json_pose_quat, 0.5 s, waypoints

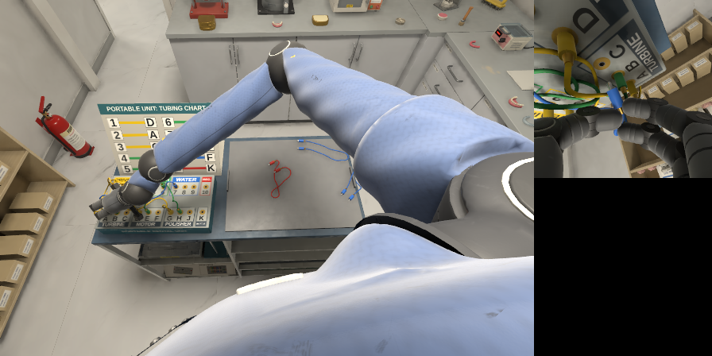R 696 293 115, 48 56 -68, -46 82 35, 0, tips 0 -12 158, 15 8 160, -15 5 160. Base. Head -25 58. Camera 120 -33 906, 47 -22 -85, -43 -90 0
{"arm": {"position": [0.696, 0.293, 0.115], "rotation": [0.313, -0.170, 0.900, 0.251], "gripper": 0.000, "thumb": [0.000, -0.012, 0.158], "index": [0.015, 0.008, 0.160], "middle": [-0.015, 0.005, 0.160]}, "base": [0.000, 0.000, 0.000], "head": [-0.441, 1.017]}

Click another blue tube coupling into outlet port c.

{"arm": {"position": [0.695, 0.291, 0.108], "rotation": [0.316, -0.170, 0.899, 0.253], "thumb": [0.000, -0.008, 0.156], "index": [0.015, 0.005, 0.159], "middle": [-0.015, 0.002, 0.159]}, "base": [0.000, 0.000, -0.001], "head": [-0.439, 1.017]}
